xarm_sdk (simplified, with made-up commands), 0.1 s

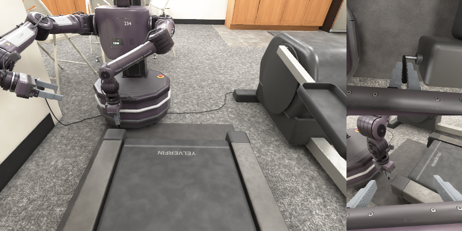R 606 -160 486, -45 73 -52, 82 56 8, 110. L 395 -17 202, 1 4 -100, 100 0 1, 8. Camera 1282 281 844, -83 0 -56, -1 100 1
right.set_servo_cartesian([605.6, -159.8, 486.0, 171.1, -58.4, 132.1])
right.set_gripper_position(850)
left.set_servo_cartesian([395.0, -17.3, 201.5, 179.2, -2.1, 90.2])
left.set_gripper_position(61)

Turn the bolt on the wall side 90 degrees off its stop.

right.set_servo_cartesian([605.5, -159.9, 486.2, 171.1, -58.4, 132.1])
left.set_servo_cartesian([396.7, -17.4, 202.2, 178.9, -2.1, 90.3])
left.set_gripper_position(0)
